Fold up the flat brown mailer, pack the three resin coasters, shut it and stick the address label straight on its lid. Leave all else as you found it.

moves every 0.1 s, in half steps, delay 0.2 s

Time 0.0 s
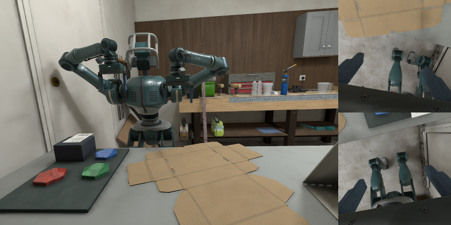C511 R429512464500600500400500506110e361470494 L511529445499600499400499505110e572487487

hold
R500496500 L500496500
R500484500e500484500 L500484500e500484500
R500466500e500466500 L500466500e500466500
R500454500e500456500 L500454500e500456500
R500446500e502454501 L500446500e498454499
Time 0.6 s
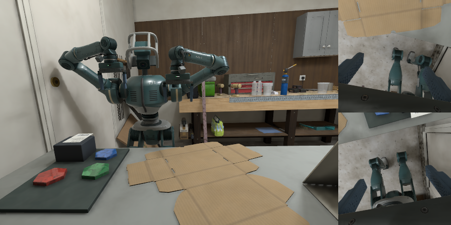C511 R429506464500600500400500506110e361467494 L511523445499600499400499505110e572483488

R500450500e502456501 L500450500e498456499
R500460500e500458500 L500460500e500458500
R500460500e500458500 L500460500e500458500
R500460500e500460500 L500460500e500460500
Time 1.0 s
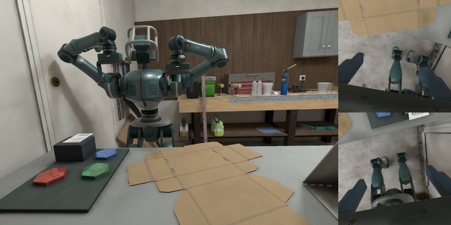C511 R429497464500600499400500505110e361457494 L511514445499600499400499505110e572473487

R500460500e500460500 L500460500e500460500
R500468500e498462499 L500468500e502462501
R500482500e496472498 L500482500e502472501
R500496500
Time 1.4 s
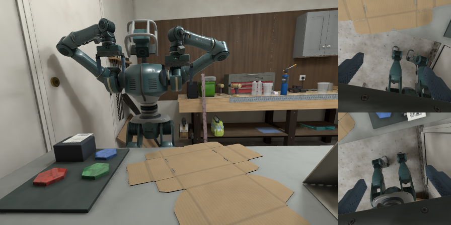C511 R429488464500600499400500506110e361448494 L511505445499600499400499505110e572464488

hold
L500500500
hold
hold
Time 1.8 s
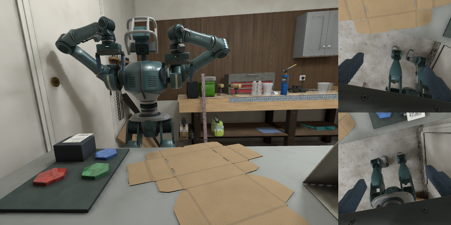C511 R429488464500600500400500506110e361447494 L511505445499600499400499505110e572463488

B502502505
B508508518
B516516534
B524524549
B528530560
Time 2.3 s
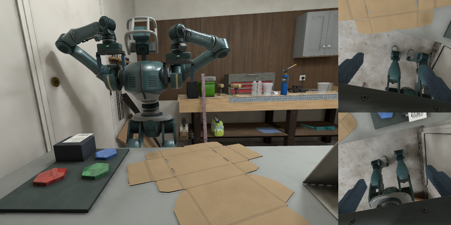C511 R434488462500600499400500502110e367447486 L516505445500600499400500502110e578463490

B530532565
B530532566
B528530562
B524525553
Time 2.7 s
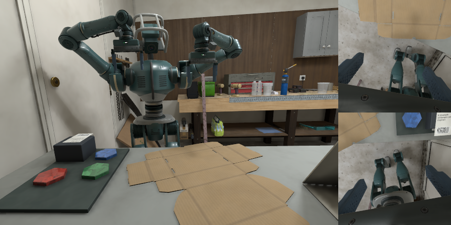C511 R468488443500600500402500481110e394447456 L551505444500600499402499481110e601463500

B518519539
B511511523
hold
hold
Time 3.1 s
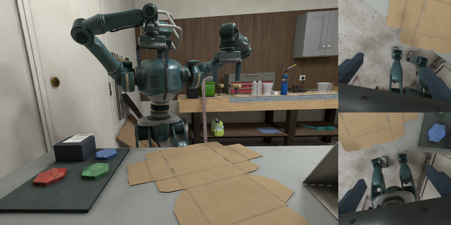C511 R490488436500600500405500469110e415447439 L572505448499600499405499469110e614463510

hold
hold
hold
hold
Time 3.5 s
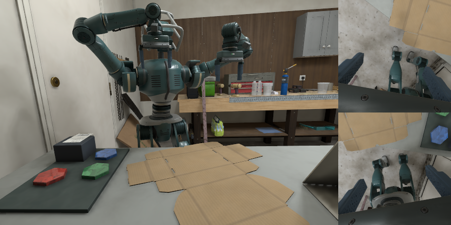C511 R488488437500600500405500469110e414447440 L571505448500600499405499469110e614463510

hold
hold
L501500498
L502502494496500500500
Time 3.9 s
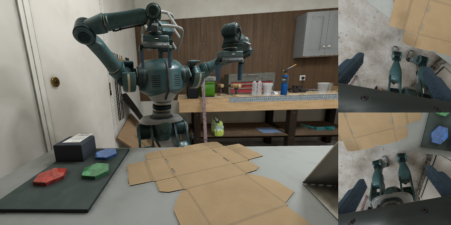C511 R489488436500600499405500469110e414447440 L571505448500600499405499469110e614463510

L503506488492498499500
L504508480489498500500
L506510470486498498500
L507510462479496498500
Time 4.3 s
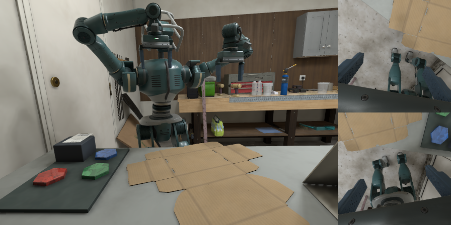C511 R489488436500600499405500469110e414447439 L572506445500600494405498468110e614464510

L508510456475498498500
L510510450470498499500
L510508444466498499500e508510512
L510504439461500499500e508510512
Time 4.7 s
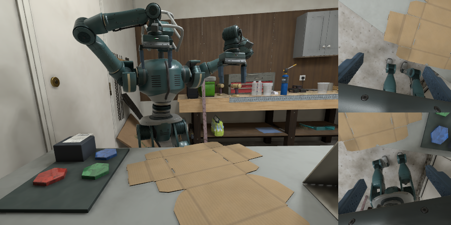C511 R489488436500600499405500469110e414447439 L574508436502597476406493467110e615466510

L509496437458504498500e510514513
L507492436456506497500e510518513
L502484434451510497500e510520513
L494476437450514496500e510520513
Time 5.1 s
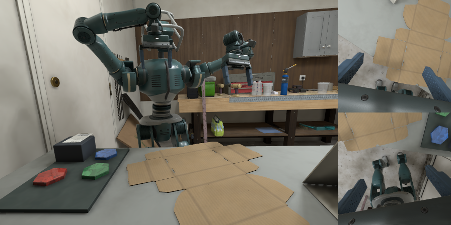C511 R489488436500600500405500469110e414447439 L576508422502585447405485472110e617469513

L485466442447520491500e509518510
L470458447449528483500e504510502
L455454451452536476500e499502493
L437450459453542467500e495498485
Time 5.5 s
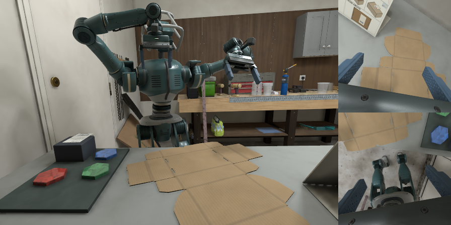C511 R489488436500600499405500469110e414447440 L573501409497559419401486493110e619472514

L421450472453546463500e496498483
L405454484451552460500e493496480
L396462500452556459500e491496479
L387472516455558457500e493498480
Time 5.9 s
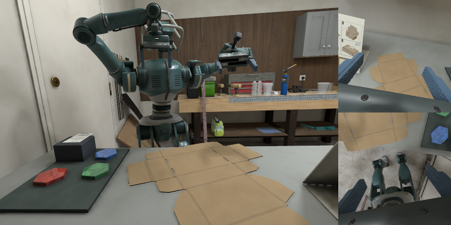C511 R489488436500600499405500469110e414447440 L556490402478531408406517528110e617471510

L382484533456562456500e493498480
L379500552458564455500e493498480
L378516569460568451500e492498477
L388534583462568452500e490500476
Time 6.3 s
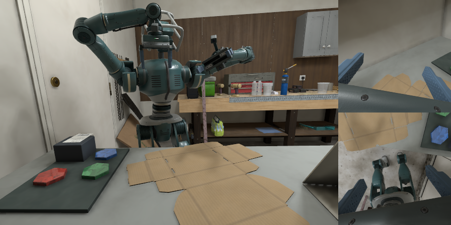C511 R489488436500600499405500469110e414447440 L533487408448515416433553551110e615470505

L401550593462568450500
L417568600465570449500
L435578605468570448500e489500478
L456590605468568448500e489502478
